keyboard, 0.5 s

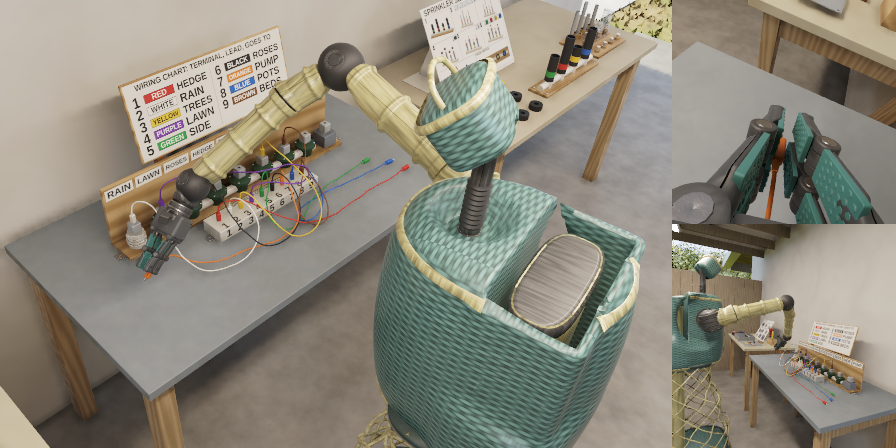R -414 1234 1249, -43 64 -64, -83 0 56, 12. Base. Camera 1355, 3 65 76, 100 -5 0

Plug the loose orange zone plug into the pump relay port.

> d51 r40 w81 i16 q11 l8 x12
